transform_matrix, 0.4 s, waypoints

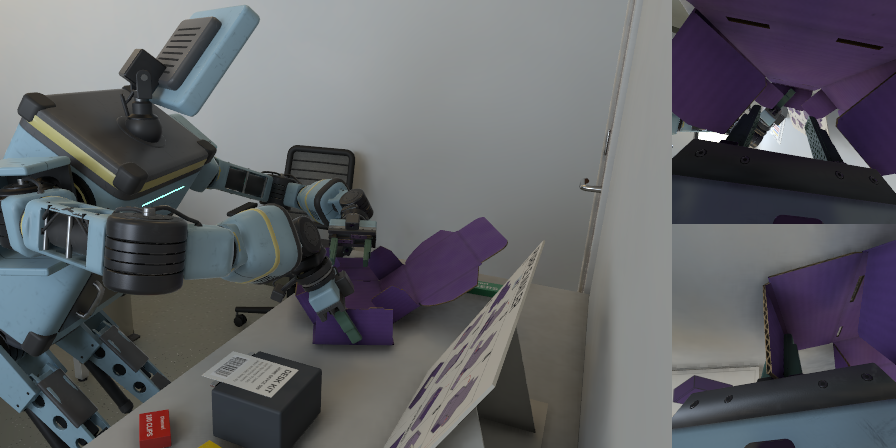R 598 -102 27, 52 12 -85, -21 98 1, 3. L 542 140 79, 9 -94 -33, 100 9 2, 63. Base. Camera 733 -1002 510, -18 94 -29, 98 20 4
right matrix: -0.827 -0.215 0.520 0.598 -0.177 0.977 0.122 -0.102 -0.534 0.009 -0.846 0.027; gripper: 0.003
left matrix: -0.012 0.995 0.095 0.542 0.332 0.093 -0.939 0.140 -0.943 0.020 -0.332 0.079; gripper: 0.063
base: 0.000 0.000 0.000

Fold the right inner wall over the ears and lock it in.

right matrix: -0.816 -0.190 0.547 0.595 -0.194 0.980 0.052 -0.113 -0.545 -0.063 -0.836 0.042; gripper: 0.000
left matrix: -0.020 0.995 0.094 0.535 0.333 0.095 -0.938 0.175 -0.943 0.013 -0.333 0.095
